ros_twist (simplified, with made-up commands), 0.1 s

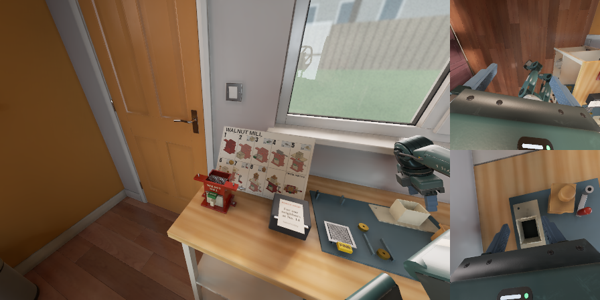R 216 -790 110, -32 -40 -86, -78 63 0, 67. L 268 469 426, 0 0 -100, 50 -87 0, 110. Base. Head -21 29. Camera 114 -33 500, 82 -32 -48, -36 -93 0

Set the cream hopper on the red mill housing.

right_twist: {linear: {x: 0.008, y: 0.015, z: -0.100}, angular: {x: 0.04, y: -0.10, z: -0.07}}
right_gripper: {position: 0.067}
left_twist: {linear: {x: 0.000, y: 0.000, z: 0.000}, angular: {x: 0.00, y: 0.00, z: 0.00}}
left_gripper: {position: 0.110}
cmd_vel: {linear: {x: 0.000, y: 0.000}, angular: {z: 0.00}}
head: {pan: 0.00, tilt: 0.00}
